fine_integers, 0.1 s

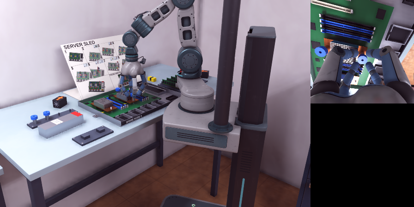R 388 -89 66, 0 0 -100, -53 85 0, 35, tips 0 -27 158, 27 0 157, 0 27 158, -27 0 158. Base. Camera -149 1161 584, 30 -87 -39, -95 -32 0
38750,-8940,6554,8713,-30143,-32,3488,0,-2672,15755,2698,0,15748,0,2716,15751,-2699,0,15786,0,0,0

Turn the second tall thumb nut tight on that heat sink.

38760,-8944,6548,16099,-26929,-16,3359,0,-2572,15755,2598,0,15748,0,2616,15751,-2499,0,15786,0,-1,2
